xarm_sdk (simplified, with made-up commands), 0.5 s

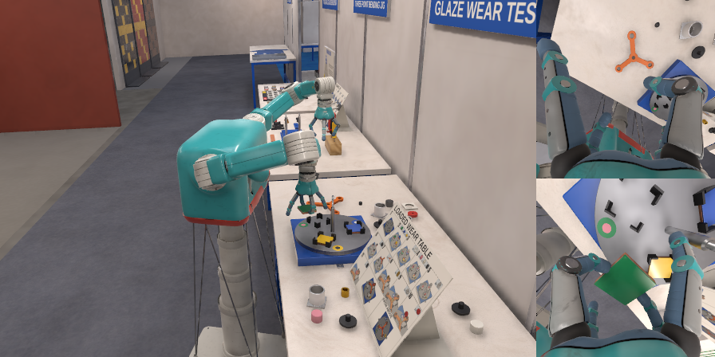R 318 -38 151, -1 -1 -100, 51 -86 0, 51, tips 0 -33 114, 75 0 122, 0 31 112, -75 0 122. L 343 329 335, 0 1 -100, 100 9 0, 66, tips 0 39 119, 94 0 111, 0 -39 119, -95 0 110. Base. Camera 526 -1499 897, -22 90 -38, 98 22 -4
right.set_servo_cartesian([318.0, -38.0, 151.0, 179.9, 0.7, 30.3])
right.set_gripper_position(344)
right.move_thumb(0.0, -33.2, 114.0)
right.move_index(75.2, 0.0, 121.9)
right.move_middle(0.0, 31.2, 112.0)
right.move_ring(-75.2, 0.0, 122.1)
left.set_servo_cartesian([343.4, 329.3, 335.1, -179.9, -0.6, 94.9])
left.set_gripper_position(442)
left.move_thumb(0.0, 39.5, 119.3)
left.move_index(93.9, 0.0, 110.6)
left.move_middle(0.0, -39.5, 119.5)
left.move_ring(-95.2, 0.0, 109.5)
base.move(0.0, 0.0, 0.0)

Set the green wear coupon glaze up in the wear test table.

right.set_servo_cartesian([351.2, 45.3, 94.6, 180.1, 0.1, 44.2])
right.set_gripper_position(244)
right.move_thumb(0.0, -25.2, 111.0)
right.move_index(75.7, 0.0, 121.8)
right.move_middle(0.0, 22.0, 108.8)
right.move_ring(-75.1, 0.0, 121.8)
left.set_servo_cartesian([343.3, 329.4, 334.9, -179.8, -0.6, 94.9])
left.set_gripper_position(443)
left.move_thumb(0.0, 39.5, 119.2)
left.move_index(96.0, 0.0, 108.4)
left.move_middle(0.0, -39.5, 120.0)
left.move_ring(-96.9, 0.0, 107.6)
